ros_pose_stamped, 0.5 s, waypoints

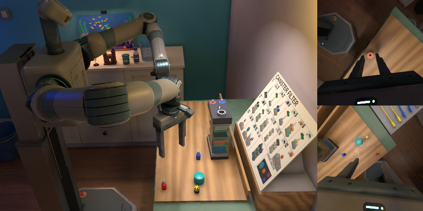R 505 -238 991, 0 0 -100, -77 -64 0, 88. L 467 228 859, 0 0 -100, 71 70 0, 42. Base. Camera 513 -1119 1720, -5 85 -52, 100 2 -5
right_pose: {position: {x: 0.5052, y: -0.2383, z: 0.9906}, orientation: {x: -0.906, y: 0.424, z: 0.002, w: 0.001}}
right_gripper: {position: 0.0882}
left_pose: {position: {x: 0.4666, y: 0.2280, z: 0.8595}, orientation: {x: -0.385, y: -0.923, z: 0.001, w: 0.001}}
left_gripper: {position: 0.0423}
base: {forward: 0.0000, left: 0.0000, turn_left: 0.000}

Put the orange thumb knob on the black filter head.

right_pose: {position: {x: 0.5053, y: -0.2383, z: 0.9906}, orientation: {x: -0.905, y: 0.424, z: 0.002, w: 0.001}}
left_pose: {position: {x: 0.4663, y: 0.2289, z: 0.8284}, orientation: {x: -0.385, y: -0.923, z: 0.000, w: 0.001}}
base: {forward: 0.0001, left: 0.0001, turn_left: 0.000}
